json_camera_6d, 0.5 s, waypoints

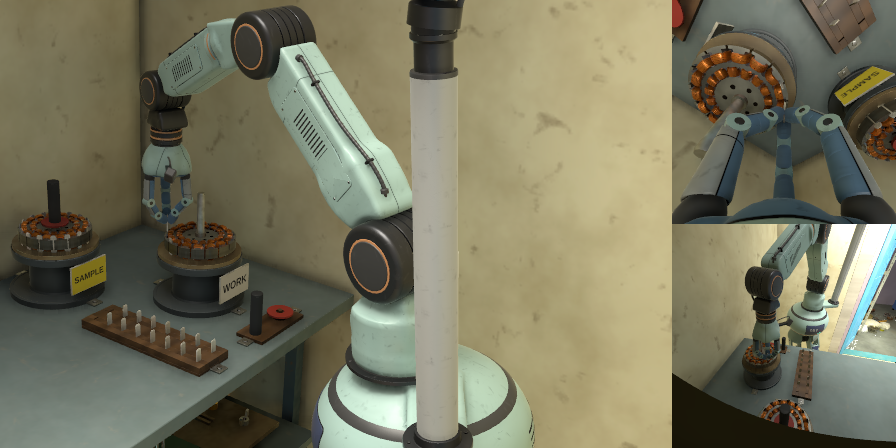R -327 -15 1693, -6 93 37, -96 -15 23, 1, tips 0 -7 146, 6 5 145, -10 6 147. Base. Camera 806, 7 -93 -37
{"arm": {"position": [-0.327, -0.015, 1.693], "rotation": [-0.268, 0.347, -0.899, -0.962, -0.153, 0.227], "gripper": 0.001, "thumb": [0.000, -0.007, 0.146], "index": [0.006, 0.005, 0.145], "middle": [-0.010, 0.006, 0.147]}, "base": [0.000, 0.000, 0.000]}

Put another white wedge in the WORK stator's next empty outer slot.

{"arm": {"position": [-0.328, -0.002, 1.699], "rotation": [-0.267, 0.349, -0.899, -0.962, -0.153, 0.226], "gripper": 0.000, "thumb": [0.000, 0.002, 0.141], "index": [-0.001, -0.004, 0.140], "middle": [-0.010, 0.005, 0.147]}, "base": [0.000, 0.000, 0.000]}
